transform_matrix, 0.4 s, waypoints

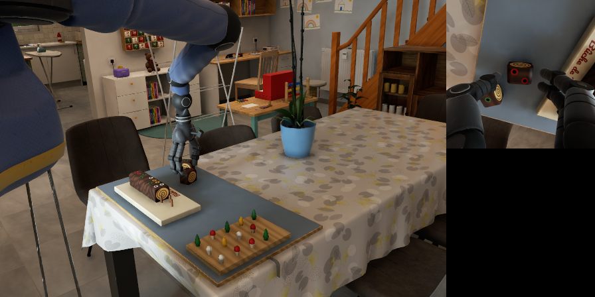R 899 -40 85, 0 0 -100, -98 21 0, 74, tips 0 -49 177, 15 47 178, -15 47 178. Camera -398 -737 670, 87 36 -34, 37 -93 -4
matrix: -0.208 -0.978 0.004 0.899 -0.978 0.208 0.004 -0.040 -0.005 -0.004 -1.000 0.085; gripper: 0.074; thumb: 0.000 -0.049 0.177; index: 0.015 0.047 0.178; middle: -0.015 0.047 0.178

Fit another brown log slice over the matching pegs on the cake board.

matrix: -0.209 -0.978 0.008 0.899 -0.978 0.209 0.004 -0.040 -0.006 -0.007 -1.000 0.045; index: 0.015 0.048 0.178
